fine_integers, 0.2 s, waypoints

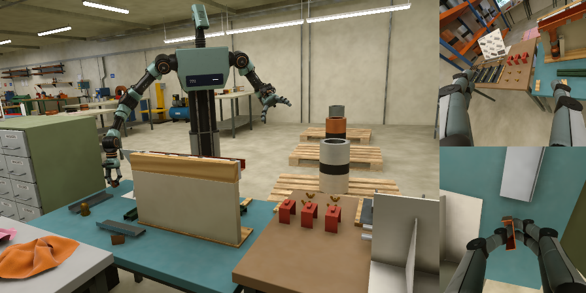R 256 -586 58, 14 -3 -99, -42 -90 -3, 0, tips 0 -6 145, 12 6 146, -12 7 146. L 536 286 426, 91 -14 -39, -34 -78 -52, 126, tips 0 75 145, 12 -74 147, -12 -74 147. Base. Camera 1943 -264 614, -96 17 -23, 19 98 -6
25570,-58574,5799,-30542,6849,-2276,0,0,-579,14454,1151,613,14604,-1151,746,14591,53578,28635,42645,-22658,8907,-15748,12610,0,7512,14546,1151,-7407,14654,-1152,-7407,14654,0,0,0

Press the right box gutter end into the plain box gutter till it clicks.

26406,-58796,6698,-30569,6855,-1956,0,0,1651,13145,1151,-1235,13667,-1151,-1032,13709,53560,28634,42659,-22664,8903,-15754,12610,0,7516,14544,1151,-7410,14652,-1152,-7410,14652,10,-7,1
